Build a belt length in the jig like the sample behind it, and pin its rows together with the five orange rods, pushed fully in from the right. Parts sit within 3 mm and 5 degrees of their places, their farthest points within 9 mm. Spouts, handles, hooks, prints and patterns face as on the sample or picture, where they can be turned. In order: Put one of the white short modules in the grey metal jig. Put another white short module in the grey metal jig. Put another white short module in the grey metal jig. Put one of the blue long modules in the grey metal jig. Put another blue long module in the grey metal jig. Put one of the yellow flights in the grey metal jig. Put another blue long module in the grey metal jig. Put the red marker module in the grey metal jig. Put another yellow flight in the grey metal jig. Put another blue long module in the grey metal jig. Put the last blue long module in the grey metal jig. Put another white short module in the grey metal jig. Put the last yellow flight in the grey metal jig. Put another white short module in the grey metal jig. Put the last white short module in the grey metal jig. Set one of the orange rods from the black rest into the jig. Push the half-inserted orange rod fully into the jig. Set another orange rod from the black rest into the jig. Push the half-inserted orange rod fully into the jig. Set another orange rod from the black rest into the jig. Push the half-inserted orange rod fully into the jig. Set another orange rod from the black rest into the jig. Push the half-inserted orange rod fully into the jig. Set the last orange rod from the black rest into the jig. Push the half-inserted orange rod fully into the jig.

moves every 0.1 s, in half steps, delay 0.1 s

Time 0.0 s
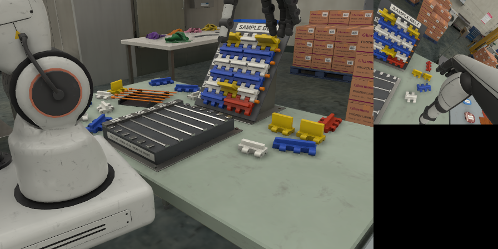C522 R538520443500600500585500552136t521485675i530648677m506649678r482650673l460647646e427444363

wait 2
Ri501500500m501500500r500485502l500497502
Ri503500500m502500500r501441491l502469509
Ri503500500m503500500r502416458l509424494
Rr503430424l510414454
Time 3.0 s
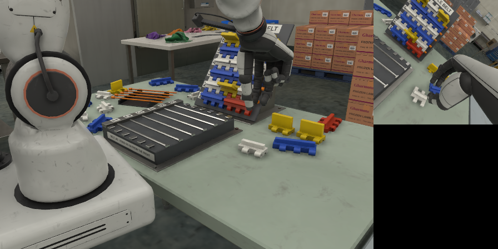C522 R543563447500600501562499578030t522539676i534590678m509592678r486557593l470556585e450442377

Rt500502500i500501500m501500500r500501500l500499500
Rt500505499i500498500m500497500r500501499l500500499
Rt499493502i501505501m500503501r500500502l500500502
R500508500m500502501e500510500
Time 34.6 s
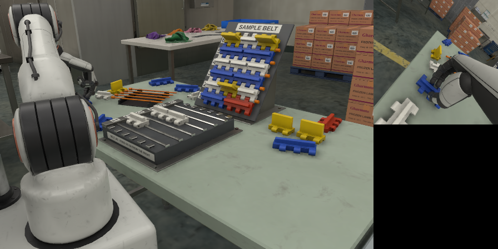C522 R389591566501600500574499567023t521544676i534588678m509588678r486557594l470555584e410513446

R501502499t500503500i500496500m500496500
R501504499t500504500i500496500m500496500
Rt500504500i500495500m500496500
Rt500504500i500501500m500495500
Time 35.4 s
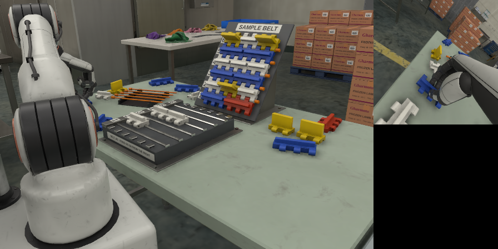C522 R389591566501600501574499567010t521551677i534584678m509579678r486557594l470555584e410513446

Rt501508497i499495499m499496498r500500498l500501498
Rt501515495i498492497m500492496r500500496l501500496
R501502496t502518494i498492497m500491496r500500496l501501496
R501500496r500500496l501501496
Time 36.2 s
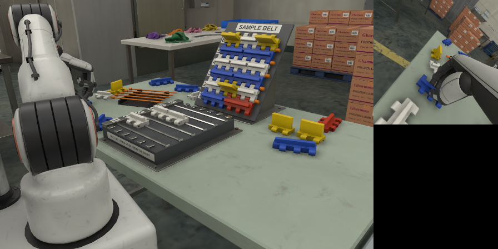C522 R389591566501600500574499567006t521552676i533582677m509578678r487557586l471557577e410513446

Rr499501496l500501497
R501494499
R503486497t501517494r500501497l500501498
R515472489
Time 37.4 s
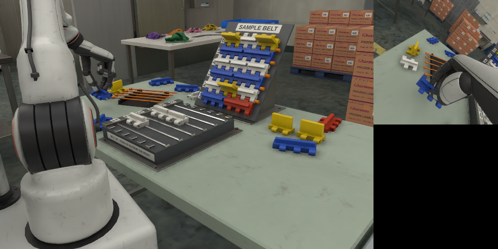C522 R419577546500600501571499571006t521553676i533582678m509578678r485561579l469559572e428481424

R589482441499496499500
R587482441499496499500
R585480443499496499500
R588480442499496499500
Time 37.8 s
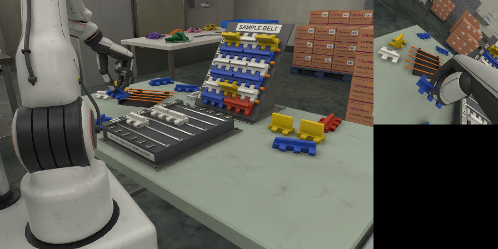C522 R438574534500600501568499573006t521553676i533582678m509578678r485561579l469559572e437471410

R588480442499496499500
R588480440499496499500
R587480441499494499500
R589482441
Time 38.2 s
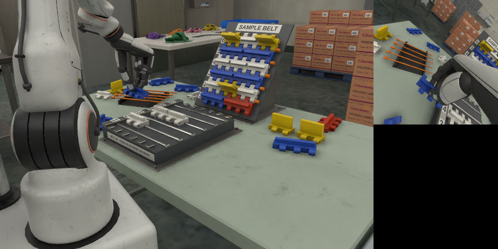C522 R458570521501600501565499576006t521553676i533582678m509578678r485561579l469559572e443466396

R588482442499496499500
R587486441500496497500
R587492441501496499500
R580506446500496500500
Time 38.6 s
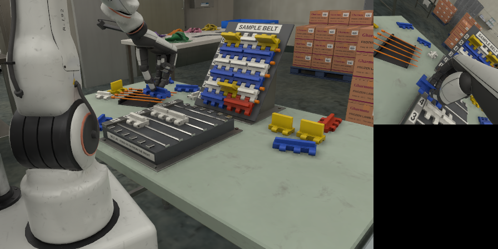C522 R477567508501600501562498578006t521553676i533582678m509578678r485561579l469559572e445464384

R570522453
R549534464
R525534482
R508524494
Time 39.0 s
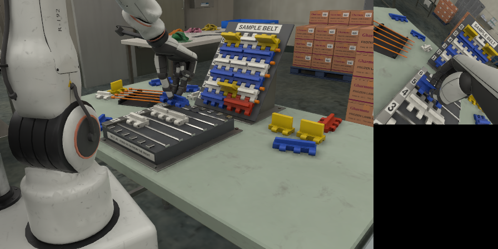C522 R488573501501600501561499579006t521553676i533582678m509578678r485561579l469559572e446464381

hold
R500498497
hold
Rt500517495
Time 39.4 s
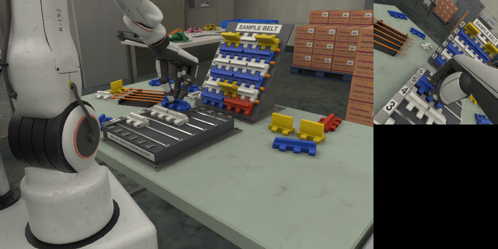C522 R489575501501600501561499579006t521553676i533582678m509578678r485561579l469559572e446464383

R501500496501500499500
R503502494503498497500
R501506493
R500508494
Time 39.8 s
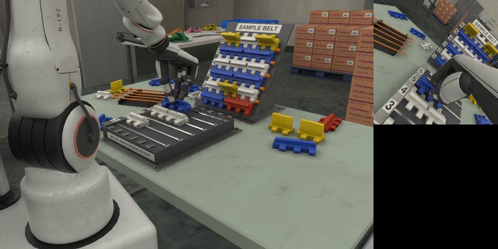C522 R489576500503600502561497580006t521553676i533582678m509579678r485561579l469559572e446464382

R500508497
R501508499
R500508497
R500508497
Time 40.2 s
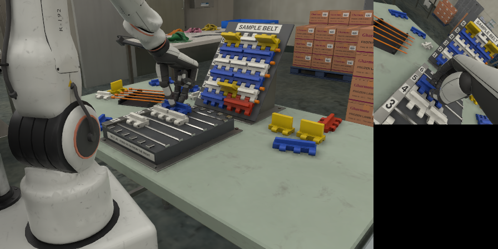C522 R489578500502600502561497579006t521553676i533582678m509579678r485561579l469559572e446464383

R500508497
R501508499
R501504499
hold
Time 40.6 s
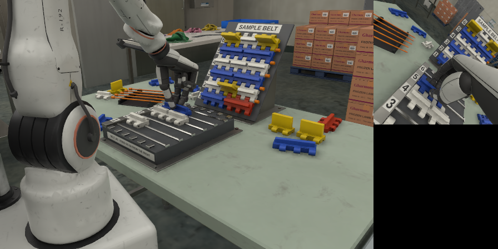C522 R489580500502600502561497579006t521553676i533582678m509579678r485561579l469559572e446464384

hold
Rt500511496i500496498m500494497
R500496497t500503499i500499499m500498499
R500494497t500499500i500501500m500501500
R500492497t500499500i500501500m500501500
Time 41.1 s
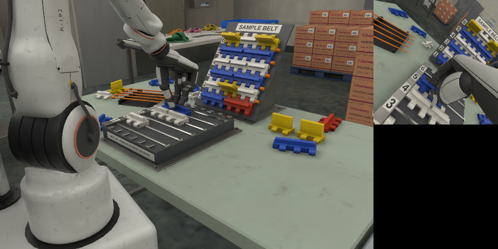C522 R489580500503600502561497579009t521551676i533583677m509579678r485561579l469559572e446464384

R501486499t500498500i500502500m500502500
R500478500t500498500i500503500m500502500
R500468500t500493500i500507501m500509500r500499502l500499502
R500462497t500492500i500508501m500510500r501495505l501497507
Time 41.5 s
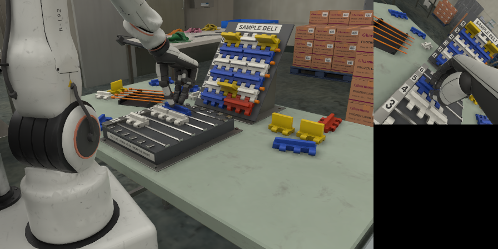C522 R489575500503600502561497579016t521548677i533587678m509583678r485561580l469559572e446464382

R500464497i500505500r500497509l501498505
R500470497i500501500m500504500r500499505l501497505
R501482499r500500503l501499506
Rr500500503
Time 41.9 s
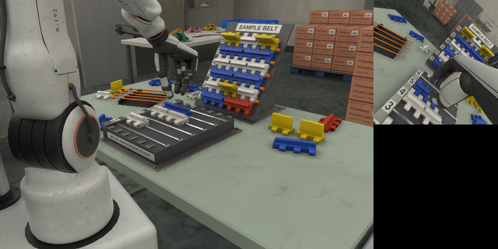C522 R489569500503600502561497579029t521542676i533592678m509592678r486557587l469555580e445463379

Rl500501504
Rr500500503l501500502
Rr500500503l501500502 B500499501
Rr500500503 B499492505
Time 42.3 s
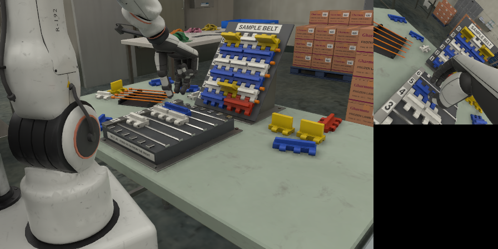C522 R489569500502600502561497580029t521542676i533591678m509592678r486557591l470555584e445463379

R500498497r500500503 B498479514
B497464524
B496452532
B495445537
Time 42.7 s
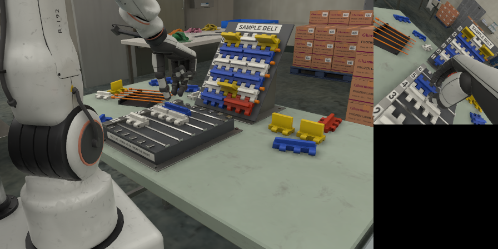C522 R487569493502600502556497583029t521542676i533591678m509592678r486557594l470555585e448463372

B496443538
B496444538
B496451533
B497462526
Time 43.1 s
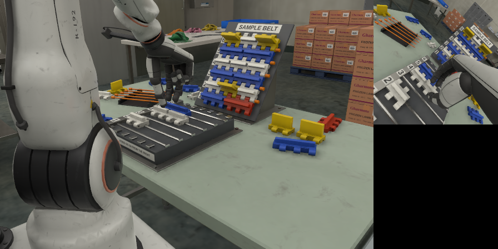C522 R483569475502600503545497589029t521542676i533591678m509592678r486557594l470555585e462463348

B498475518
B499489508
hold
hold
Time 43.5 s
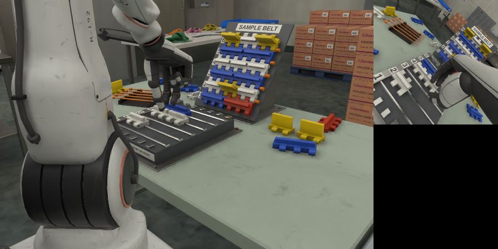C522 R483569471502600503542497590029t521542676i533591678m509592678r486557594l470555585e466463343

hold
hold
R524494492
R552490485
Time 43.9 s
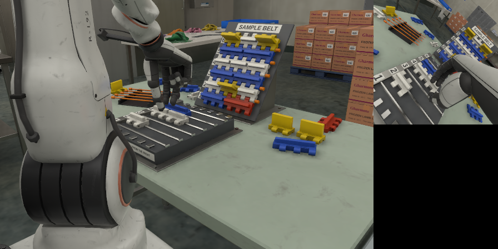C522 R483569471502600502542497590029t521542676i533591678m509592678r486557594l470555585e465463343

R578496477
R592504473
R602510472500498500500
R605512471
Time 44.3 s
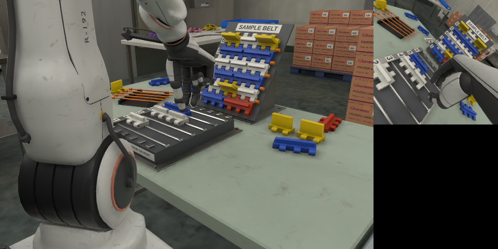C522 R501569466502600502542497591029t521542676i533591678m509592678r486557594l470555585e466463341

R604514473500498500500
R605514471
R605516471499498499500
R605516471
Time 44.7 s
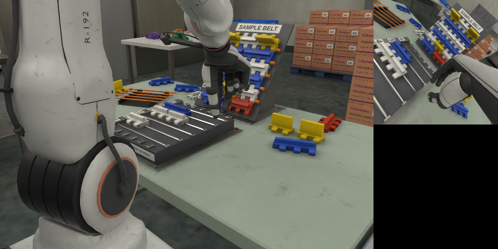C522 R524573460500600502541498591029t521542676i533591678m509592678r486557594l470555585e469464345

R605516471
R606516470499498499500
R602516472
R599518472
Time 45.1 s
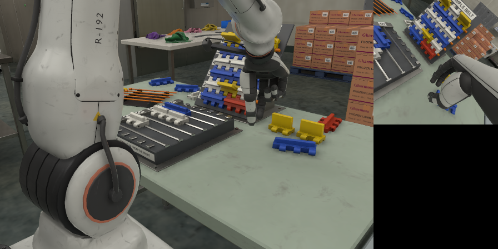C522 R547577454500600501539499592029t521542676i533591678m509592678r486557594l470555585e477465352

R598522473
R591526475500498500500
R567530480
R543528485
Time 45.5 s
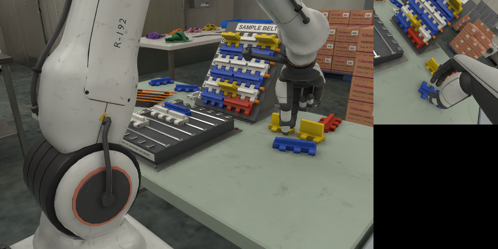C522 R568582449499600501538500592029t521542676i533591678m509592678r486557594l470555585e489469358

R520518494
hold
hold
hold
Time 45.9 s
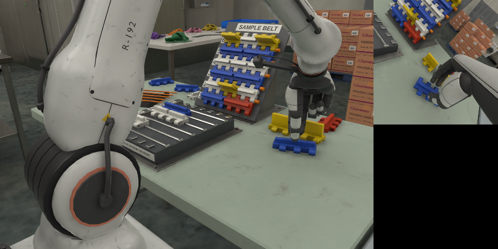C522 R572586448500600501538500592029t521542676i533591678m509592678r486557594l470555585e493471360

R499498499
hold
R497498497
R496498499
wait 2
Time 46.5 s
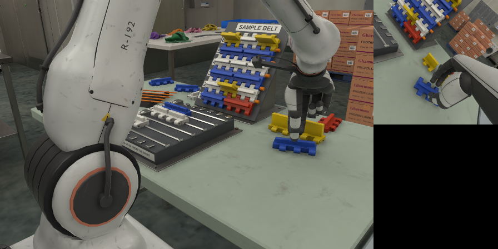C522 R571586448500600501538499592029t521542676i533591678m509592678r486557594l470555585e493471359

hold
R501508499501502499500t500505500i500495500m500495500
R503518500
R501522499i500494500m500495500
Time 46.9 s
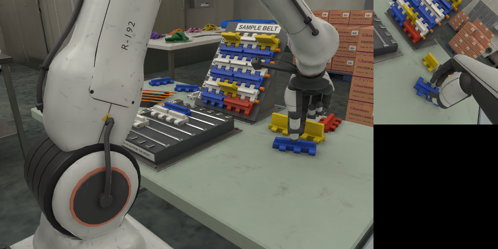C522 R572587448500600501539499592024t521544677i534589678m509589678r486557594l470555585e493471360

R501518499t500504500i500494500m500494500
R501512499t500504500i500494500
R499508499t500504500i500494500m500494500
Rt500504500i500494500m500494500
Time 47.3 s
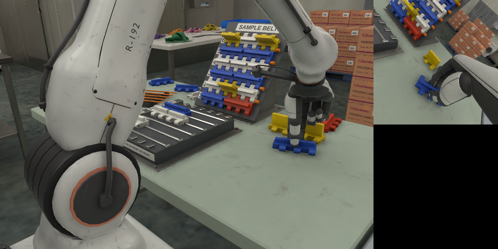C522 R572591448501600501539499592011t521549677i534581679m509582678r486557594l470555585e495472361

Rt500504500i500499500m500494500
Rt501504499i499497499m500499499
Rt501511496i499495497m499497497r500501497l500501497
Rt502518494i498491497m499494496r500500496l501500496
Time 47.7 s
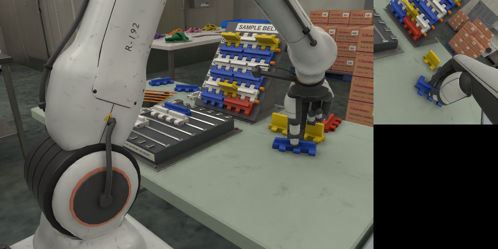C522 R572591448501600501539498592008t521550677i534579678m509580678r486557593l470556584e495472361

Rt502519493i498490496m499492496r500500496l501500496
Rt502518494r500500496l501501496
Rr500500496l501501496
Rr500500496
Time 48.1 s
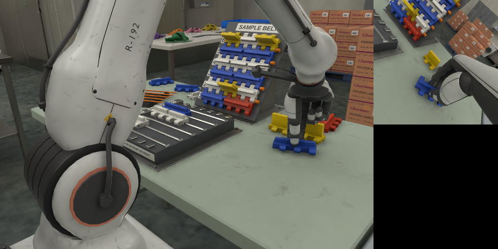C522 R572591448501600502539498592006t521552676i533579678m509579677r486557588l470556580e495472361

R500494497r500501496l500501497
R497482497r499501496l500500497
R486462503r499501496l500501497
R472448513500502500500r499501497l500501497
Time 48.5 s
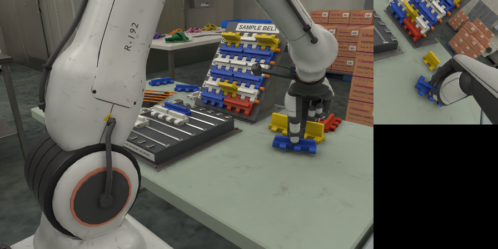C522 R572589448500600501539499592006t521552676i533579678m509580677r486558583l470557576e494471361

R449448523500508500500
R426456533499512499500r500502498l500501498
R421468536500514497500
R424476536501516499500
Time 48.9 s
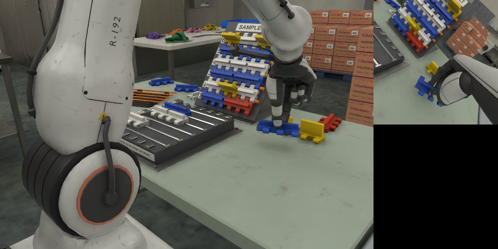C522 R557578455502600501547498589006t521552676i533579678m509580677r486559580l469559572e482467356

R426482533501516501500r499502499
R429484533501516501500
R429486533501514501500
R431486531500514500500
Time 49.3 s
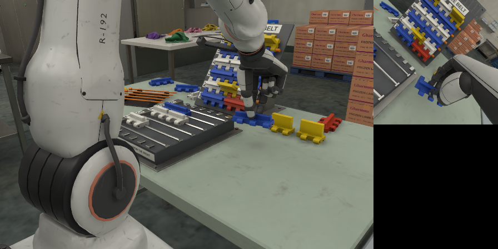C522 R543575462502600502556497583006t521552676i533579678m509580677r485561579l469559572e477466354

R429486533500516500500
R424486536503518500500
R415486539503518500500
R415490539500516500500
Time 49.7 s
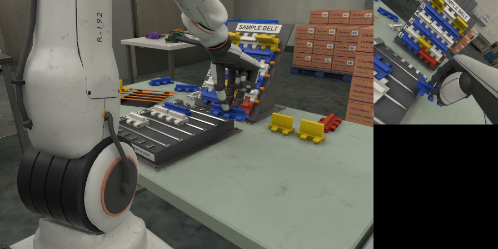C522 R527572470503600503565496575006t521552676i533579678m509580677r485561579l469559572e472465353

R422496537500514500500
R435506530
R457514520501504501500
R478514509
